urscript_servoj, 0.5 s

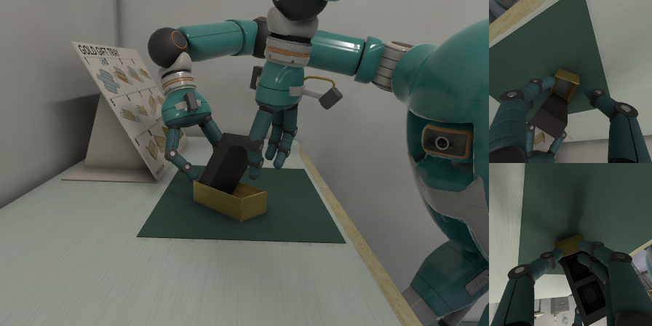R joints 127 52 -94 72 132 -77 -155, 572 -61 47, -24 37 -90, -95 -29 14, 22, tips 0 -20 145, 12 19 147, -12 18 147. L joints 153 62 -112 111 -65 59 121, 496 68 95, 10 -18 -98, 63 77 -7, 51, tips 0 28 146, 12 -31 147, -12 -49 146. Torso joints 317. Base. Camera 640 589 234, -21 -94 -25, -98 21 3
servoj([2.2170, 0.9123, -1.6356, 1.2629, 2.2956, -1.3379, -2.7061]) # right
rq_move(211) # right
set_thumb([0.000, -0.020, 0.145]) # right
set_index([0.012, 0.019, 0.147]) # right
set_middle([-0.012, 0.018, 0.147]) # right
servoj([2.6700, 1.0802, -1.9467, 1.9364, -1.1332, 1.0256, 2.1058]) # left
rq_move(152) # left
set_thumb([0.000, 0.028, 0.146]) # left
set_index([0.012, -0.031, 0.147]) # left
set_middle([-0.012, -0.049, 0.146]) # left
set_torso([0.317])
set_base([0.000, 0.000, 0.0000])

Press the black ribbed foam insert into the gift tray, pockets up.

set_index([0.012, 0.019, 0.146]) # right
rq_move(188) # left
set_thumb([0.000, 0.017, 0.145]) # left
set_index([0.012, -0.016, 0.147]) # left
set_middle([-0.012, -0.050, 0.146]) # left
